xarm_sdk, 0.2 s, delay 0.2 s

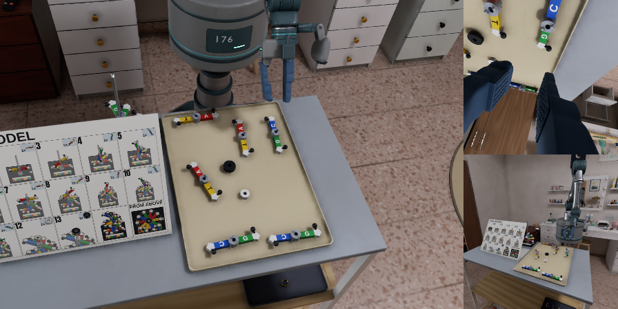R 496 69 142, 64 -5 -77, 7 100 -1, 33. Base. Camera 1232 -298 962, -57 19 -80, 21 97 8
arm.set_servo_cartesian([495.6, 68.6, 141.5, -179.6, 39.8, 176.1])
arm.set_gripper_position(308)
base.move(0.0, 0.0, 0.0)

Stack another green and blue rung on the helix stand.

arm.set_servo_cartesian([508.2, 77.1, 73.9, -179.8, 39.9, 176.1])
